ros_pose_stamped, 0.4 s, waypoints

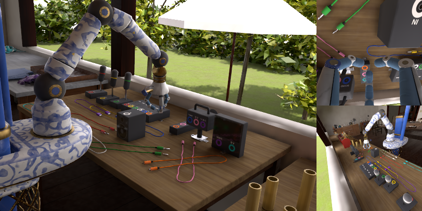R 551 -73 906, 11 10 -99, 48 87 14, 27, tips 0 -22 133, 19 11 133, -19 11 133. Base. Camera -429 -1058 1376, 67 68 -31, 72 -69 5
pose: {position: {x: 0.5507, y: -0.0730, z: 0.9064}, orientation: {x: 0.250, y: 0.965, z: 0.061, w: 0.042}}
gripper: {position: 0.0270}
thumb: {thumb_x: 0.0000, thumb_y: -0.0215, thumb_z: 0.1328}
index: {index_x: 0.0185, index_y: 0.0109, index_z: 0.1328}
middle: {middle_x: -0.0186, middle_y: 0.0108, middle_z: 0.1328}
base: {forward: 0.0000, left: 0.0000, turn_left: 0.000}

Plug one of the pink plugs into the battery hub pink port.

pose: {position: {x: 0.5629, y: -0.1173, z: 0.8872}, orientation: {x: 0.467, y: 0.872, z: 0.133, w: 0.056}}
gripper: {position: 0.0273}
thumb: {thumb_x: 0.0000, thumb_y: -0.0214, thumb_z: 0.1328}
index: {index_x: 0.0184, index_y: 0.0109, index_z: 0.1329}
middle: {middle_x: -0.0184, middle_y: 0.0109, middle_z: 0.1329}
base: {forward: 0.0002, left: 0.0000, turn_left: 0.000}
